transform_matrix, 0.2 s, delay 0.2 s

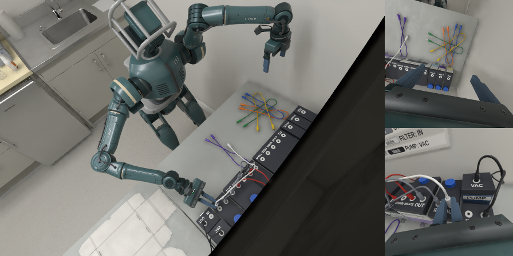R 637 -273 128, 85 29 -43, 32 -95 -1, 11. L 478 322 372, 0 0 -100, 0 100 0, 110. Base. Camera 842 -365 1039, -50 27 -82, 69 70 -19
right matrix: 0.411 0.317 0.855 0.637 0.126 -0.948 0.291 -0.273 0.903 -0.012 -0.430 0.128; gripper: 0.011
left matrix: -1.000 0.001 0.001 0.478 0.001 1.000 0.001 0.322 -0.001 0.001 -1.000 0.372; gripper: 0.110
base: 0.000 0.000 0.000

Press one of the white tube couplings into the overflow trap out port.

right matrix: 0.404 0.317 0.858 0.649 0.130 -0.948 0.289 -0.270 0.905 -0.005 -0.424 0.123; gripper: 0.000
